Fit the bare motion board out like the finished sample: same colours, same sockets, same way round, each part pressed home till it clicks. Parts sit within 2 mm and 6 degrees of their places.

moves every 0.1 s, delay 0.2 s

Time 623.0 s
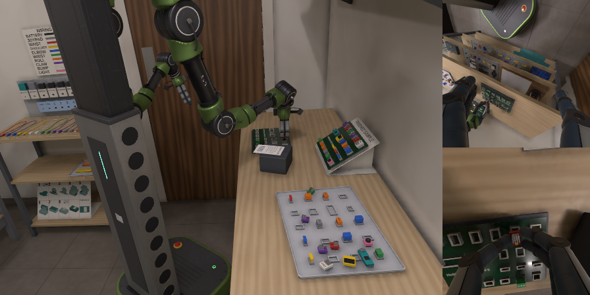C526 R558654582499600494492494401013t500484645i512514646m488515646e486605519 L444620640537588469494535593126t500575645i512426647m488426647e383608578

R499507500
R499508499
R499508499
R499508499
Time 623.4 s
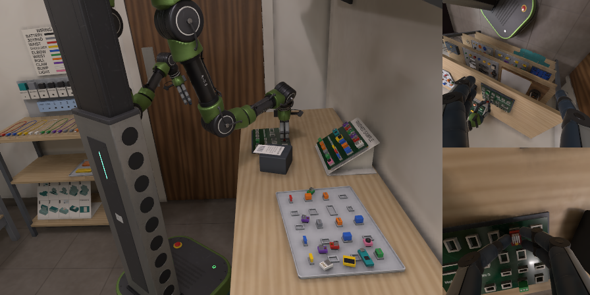C526 R558657582499600492488491401013t500484645i512514646m488515646e486605519 L444620640537588469494535593126t500575645i512426647m488426647e383608578

R499509499
hold
hold
R499504499
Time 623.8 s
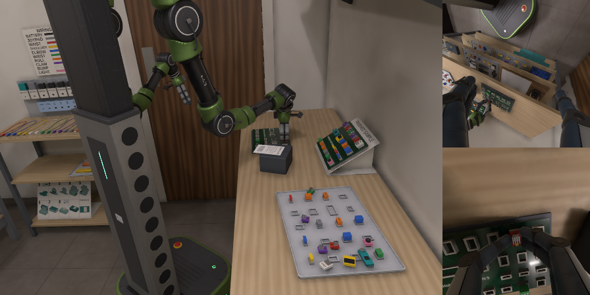C526 R558658583499600492488492401013t500485644i512514646m488515646e486605519 L444620640537588469494535593126t500575645i512426647m488426647e383608578

R499501499t500509497i500489496
R499500499
hold
hold
